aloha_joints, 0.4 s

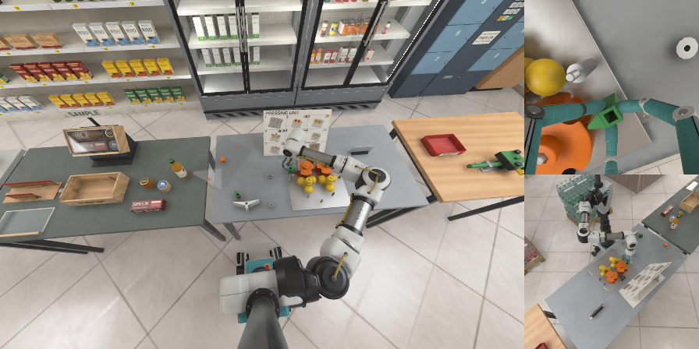R joints 97 48 -101 101 90 -84 25, 605 -258 68, 0 -3 -100, 88 47 -2, 19, tips 0 -15 199, 11 7 198, -16 9 198. Torso joints 362. Base. Camera 70 -17 1009, 48 -6 -88, -12 -99 0
[1.685, 0.835, -1.760, 1.771, 1.573, -1.463, 0.437, 0.11, 0.000, -0.015, 0.199, 0.011, 0.007, 0.198, -0.016, 0.009, 0.198, 0.362, 0.000, 0.000, 0.000]

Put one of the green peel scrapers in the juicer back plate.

[1.662, 0.835, -1.766, 1.771, 1.552, -1.443, 0.441, 0.02, 0.000, -0.001, 0.194, -0.002, -0.002, 0.193, 0.001, -0.004, 0.191, 0.362, 0.000, 0.000, 0.000]
